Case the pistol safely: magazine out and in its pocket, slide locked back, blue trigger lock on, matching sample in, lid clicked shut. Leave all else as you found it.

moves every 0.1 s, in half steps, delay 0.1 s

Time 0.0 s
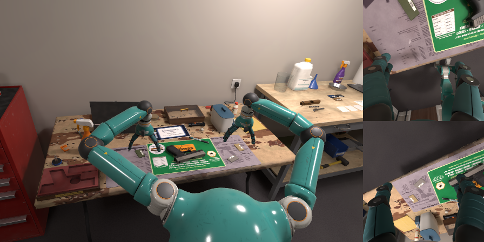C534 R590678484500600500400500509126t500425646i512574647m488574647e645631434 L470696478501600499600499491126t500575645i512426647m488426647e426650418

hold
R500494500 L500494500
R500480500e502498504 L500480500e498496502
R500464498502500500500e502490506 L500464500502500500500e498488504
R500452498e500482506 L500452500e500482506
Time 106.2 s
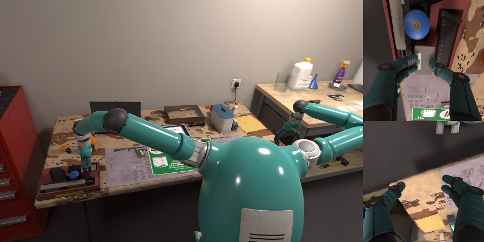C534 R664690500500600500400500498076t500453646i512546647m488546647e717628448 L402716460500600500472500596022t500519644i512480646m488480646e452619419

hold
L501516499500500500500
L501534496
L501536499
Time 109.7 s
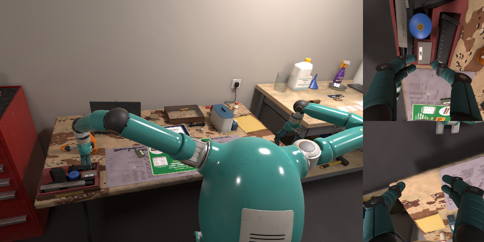C534 R664690500500600500400500498076t500453646i512546647m488546647e717628448 L402712458500600500471500596030t500524645i512477647m488477646e453617417

hold
hold
L501526501
L500552503
L501556501
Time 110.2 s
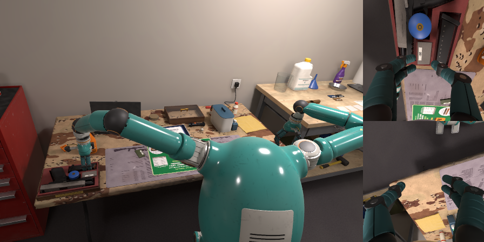C534 R664690500500600500400500498076t500453646i512546647m488546647e717628448 L402716459500600500471500596030t500524645i512477647m488477646e452619419

L500544500
L500530500
L500518500
L500510503
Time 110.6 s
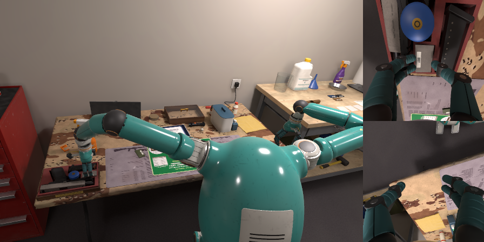C534 R664690500500600500400500498076t500453646i512546647m488546647e717628448 L402724459500600500471500596030t500524645i512478647m488477646e450622422

hold
L499504501
L499504501i500498500
L499504501m500499501
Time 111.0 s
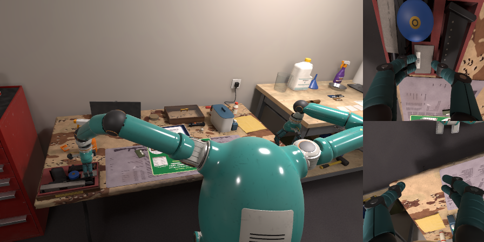C534 R664690500500600500400500498076t500453646i512546647m488546647e717628448 L402725460500600500471500596029t500524645i512479646m488478646e450622422

L499500501i500497500
L500486500
L500468497
L500442494i500500501
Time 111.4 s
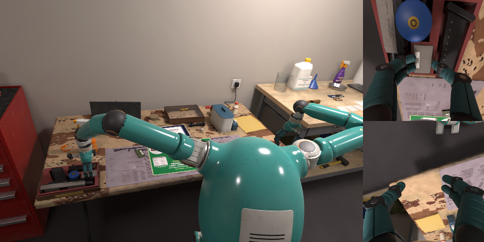C534 R664690500500600500400500498076t500453646i512546647m488546647e717628448 L402723460500600500471500596031t500524645i512476646m488477647e451621421

L501428493i500501500
L501450493i500501500
L501484499
hold
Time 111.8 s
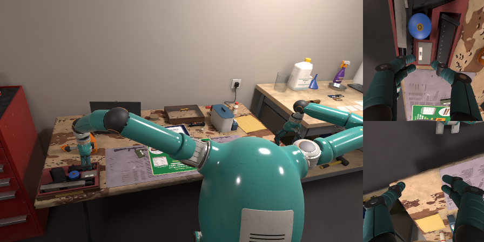C534 R664690500500600500400500498076t500453646i512546647m488546647e717628448 L402712458500600500471500596031t500524645i512477647m488477647e453616417

hold
hold
hold
L532498530500498500500t500502500i500498500m500498499e503498497
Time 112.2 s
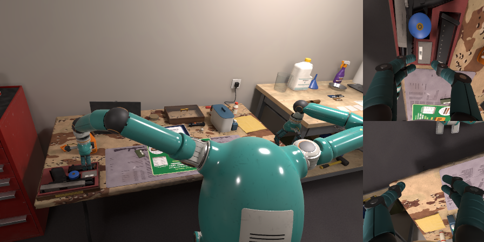C534 R664690500500600500400500498076t500453646i512546647m488546647e717628448 L402712459500600500471500596031t500524645i512477647m488477647e453616418

L566498561500494500500e504492501
L579498573500494500500e505492510
L579500570500494500500e501496514
L579502570500494500500
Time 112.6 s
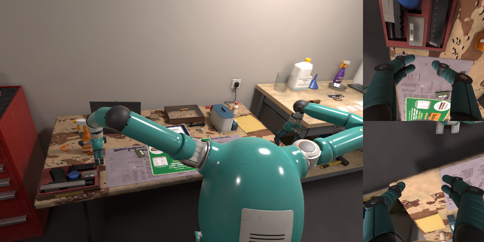C534 R664690500500600500400500498076t500453646i512546647m488546647e717629448 L418712473500600500467500594034t500526645i512475647m488475646e454615419

L578500572500494500500
L581500572500494500500
L579500570501494499500
L578500569501494499500
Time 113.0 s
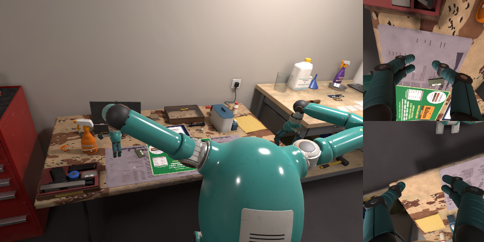C534 R664690500500600500400500498076t500453646i512546647m488546647e717628448 L436712488500600500463500593034t500526645i512475647m488475646e452617425

L578500572500494500500
L579498573500494500500
L578500572501494499500
L578500572501494499500
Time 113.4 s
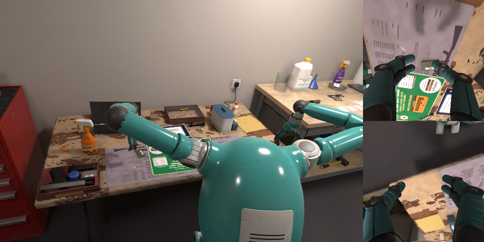C534 R664690500500600500400500498076t500453646i512546647m488546647e717628448 L453712504500600500459500591034t500526645i512475647m488475646e449626434

L579500570500492500500
L579500570501492501500
L579500573501494501500e503566573
L579500573500494500500e515556581
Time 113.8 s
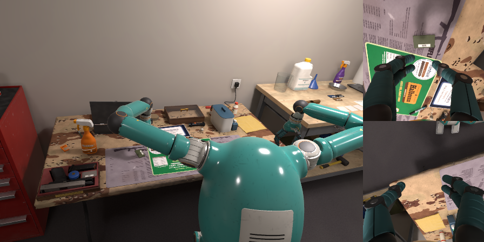C534 R664690500500600500400500498076t500453646i512546647m488546647e717628448 L470712519500600500454500589034t500526645i512475647m488475646e448641449

L578500572500494500500e525556585
L578500569500494500500e532552584
L575500566501494499500
L547498541
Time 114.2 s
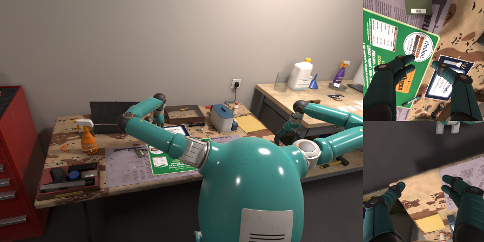C534 R664690500500600500400500498076t500453646i512546647m488546647e717629448 L488711535500600499450501587034t500526645i512475647m488475646e454652468

L516500512
L500500500
hold
hold
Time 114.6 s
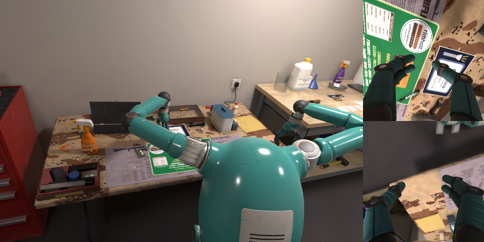C534 R664690500500600500400500498076t500453646i512546647m488546647e717629448 L489711536500600500450500586034t500526645i512475647m488475646e455653470

hold
B504501497
B514502489
B528503478
B541504468
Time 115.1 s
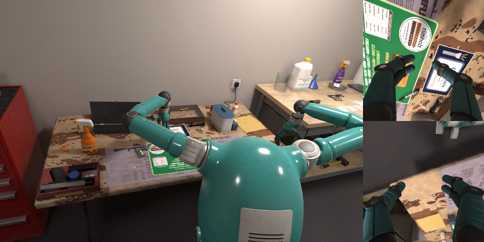C534 R665690501500600500400500501076t500453646i512546647m488546647e718629450 L492711541500600500452500588034t500526645i512475647m488475646e457653480

L499504507499500502500 B551505460
L500502503 B557505455
B559505454
B556505456
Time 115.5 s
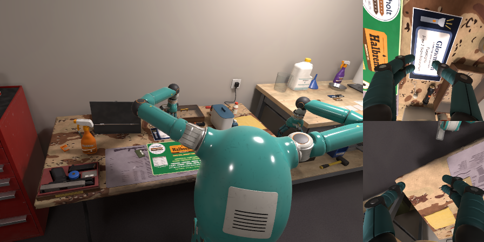C534 R675690514500600500401500513076t500453646i512546647m488546647e721629456 L507711575500600500463500593034t500526645i512475647m488475646e466653520

B549505462
B538504470
B525502480
B511501491
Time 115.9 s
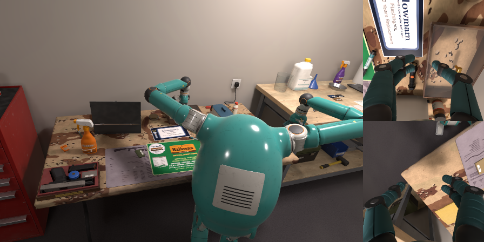C534 R683691524500600499403500523076t500453646i512546647m488546647e723629460 L523712601500600500472500596034t500526645i512475647m488475646e474653544

hold
hold
hold
hold
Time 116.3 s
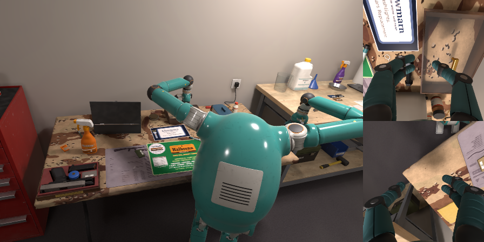C534 R685690524500600500403500524076t500453646i512546647m488546647e723629460 L526711604500600500474500597034t500526645i512475647m488475646e475653549

hold
hold
hold
L499494533
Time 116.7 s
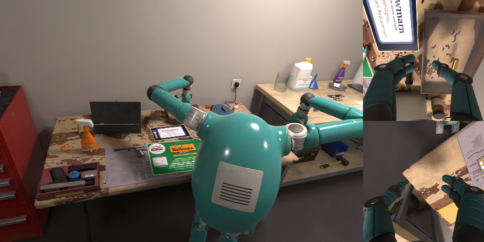C534 R685690524500600500403500524076t500453646i512546647m488546647e723629460 L526711604500600500474500597034t500526645i512475647m488475646e476653549

L499488567
L501486580
L499484579
L498484578
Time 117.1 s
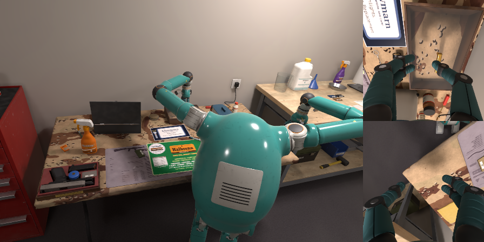C534 R685690525500600500403500524076t500453646i512546647m488546647e723629460 L526709618500600499474501597034t500526645i512475647m488475646e483655555

L498486573
L498490546
hold
hold
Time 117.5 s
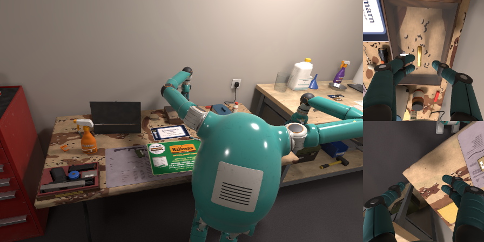C534 R685690525500600500403500524076t500453646i512546647m488546647e723629460 L525706630500600499474501597034t500526645i512475647m488475646e495655562

hold
L512528490
L520556483
L514562487
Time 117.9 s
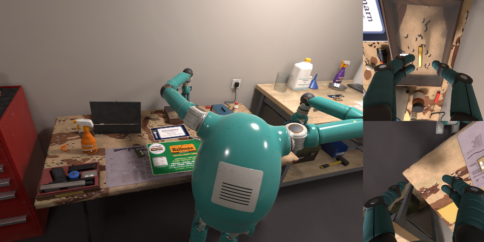C534 R685690525500600500403500524076t500453646i512546647m488546647e723629460 L527712628500600500474500597034t500526645i512475647m488475646e493658562

L506552497
L503540499
L500528500
L500514500
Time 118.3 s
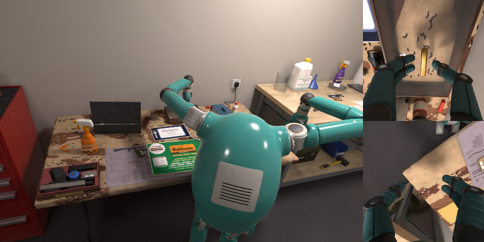C534 R685690525500600500403500524076t500453646i512546647m488546647e723629460 L528721628500600500474500597034t500526645i512475647m488475646e493661561

hold
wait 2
Lt500495500i500505500m500504500
hold
Lt500495500i500505500m500504500
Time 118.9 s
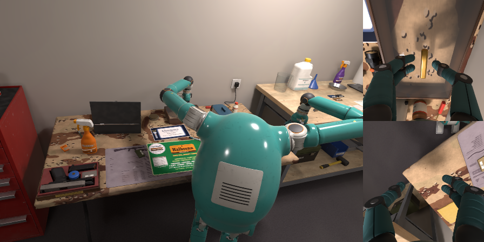C534 R685690525500600500403500524076t500453646i512546647m488546647e723629460 L528722628500600500474500597030t500524645i512477647m488476646e493662561

Lt500495500i500505500m500504500
Lt500495500i500505500m500504500
Lt500495500i500505500m500504500
Lt500495500i500505500m500504500
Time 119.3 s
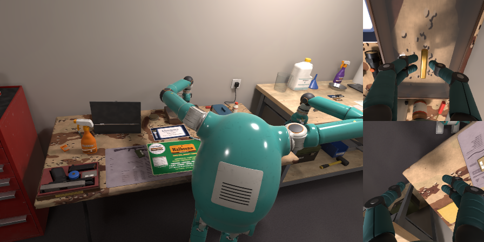C534 R685690525500600500403500524076t500453646i512546647m488546647e723629460 L528722628500600500474500597019t500518645i512483647m488481646e493662561

Lt500495500i500505500m500504500
Lt500495500i500505500m500504500
Lt500501500i500505500m500504501
Lt500501500i500503500m500504501
